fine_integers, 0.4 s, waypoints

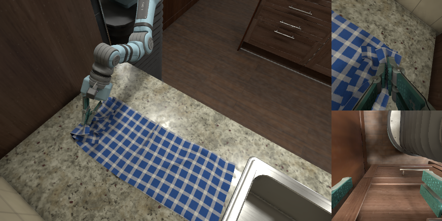R 222 -252 706, 0 0 -100, 0 100 0, 120. L 630 381 962, 67 0 -75, 40 -85 35, 2. Camera 747 768 1527, -46 -28 -85, -57 82 3
22228,-25216,70590,0,-31411,11,11996,63048,38142,96243,26577,7690,10133,212

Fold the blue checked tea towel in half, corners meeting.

22221,-25241,70579,0,-31415,3,11999,63866,34653,97524,26447,7446,10051,0
